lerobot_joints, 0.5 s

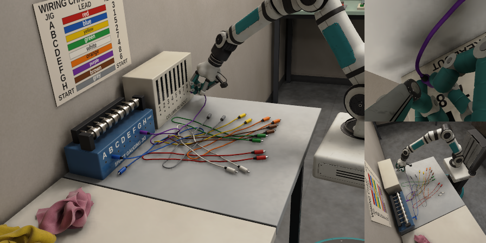R joints 14 27 97 29 30 -49, 724 -102 51, 51 12 -85, 83 20 53, 19, tips 0 28 100, 26 -8 108, 11 6 140, -11 4 140, -26 -9 108. Torso joints 544. Camera -70 1227 666, 50 -75 -43, -85 -52 -8
{"j1.pos": 14.0, "j2.pos": 26.6, "j3.pos": 97.4, "j4.pos": 29.0, "j5.pos": 30.2, "j6.pos": -49.3, "grip.pos": 12, "thumb_x.pos": 0.0, "thumb_y.pos": 27.9, "thumb_z.pos": 99.8, "index_x.pos": 25.6, "index_y.pos": -7.9, "index_z.pos": 108.4, "middle_x.pos": 11.2, "middle_y.pos": 6.2, "middle_z.pos": 140.5, "ring_x.pos": -10.5, "ring_y.pos": 4.1, "ring_z.pos": 140.2, "little_x.pos": -26.1, "little_y.pos": -8.7, "little_z.pos": 108.4, "t1.pos": 543.7}

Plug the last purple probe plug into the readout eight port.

{"j1.pos": 13.9, "j2.pos": 28.0, "j3.pos": 95.3, "j4.pos": 28.5, "j5.pos": 31.0, "j6.pos": -48.9, "grip.pos": 2, "thumb_x.pos": 0.0, "thumb_y.pos": 27.9, "thumb_z.pos": 99.9, "index_x.pos": 25.7, "index_y.pos": -7.9, "index_z.pos": 108.3, "middle_x.pos": -5.8, "middle_y.pos": 2.6, "middle_z.pos": 131.7, "ring_x.pos": 7.3, "ring_y.pos": 3.0, "ring_z.pos": 132.2, "little_x.pos": -26.0, "little_y.pos": -8.6, "little_z.pos": 108.8, "t1.pos": 543.7}
